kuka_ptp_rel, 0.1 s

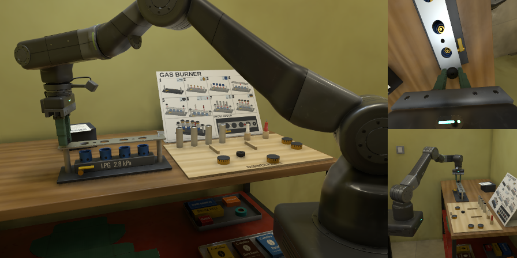R joints -68 64 33 0 83 155, 385 644 108, 0 0 -100, -100 -6 0, 27. Torso joints 435. Base. Camera -409 337 325, 97 -6 -24, -6 -100 -1

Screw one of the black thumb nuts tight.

PTP_REL {A1 0.00, A2 -0.01, A3 0.03, A4 0.02, A5 -0.03, A6 1.17}
GRIP(38.7)
